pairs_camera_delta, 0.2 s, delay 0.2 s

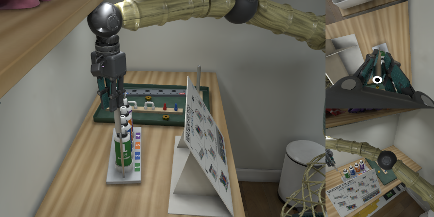R -143 -19 964, 1 88 48, -83 -26 49, 17. Base. Camera 1557, 0 -88 -48

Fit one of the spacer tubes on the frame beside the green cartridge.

position x=+1 y=-3 z=+10 grip=-17 | base forward=+0 left=+0 turn_left=+0.0
